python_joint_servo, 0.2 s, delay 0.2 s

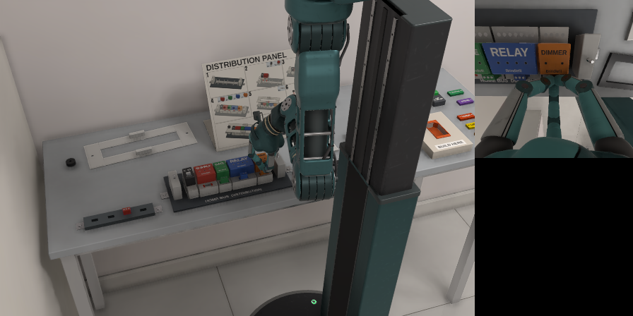R joints 102 -20 120 40 -82 106, 104 -233 72, 1 -11 -99, -87 49 -6, 0, tips 0 -6 153, 7 4 153, -7 4 153. Torso joints 835. Base. Camera 522 968 1159, -21 -74 -64, -96 29 -2
arm.servo_j([1.788, -0.355, 2.097, 0.697, -1.428, 1.851])
arm.gripper.move(0.000)
arm.move_thumb(0.000, -0.006, 0.153)
arm.move_index(0.007, 0.004, 0.153)
arm.move_middle(-0.007, 0.004, 0.153)
torso.move(0.835)
base.move(0.000, 0.000, 0.000)

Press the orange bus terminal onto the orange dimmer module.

arm.servo_j([1.784, -0.351, 2.041, 0.694, -1.391, 1.824])
arm.gripper.move(0.049)
arm.move_thumb(0.000, 0.027, 0.128)
arm.move_index(-0.031, -0.018, 0.114)
arm.move_middle(0.031, -0.018, 0.114)
torso.move(0.834)
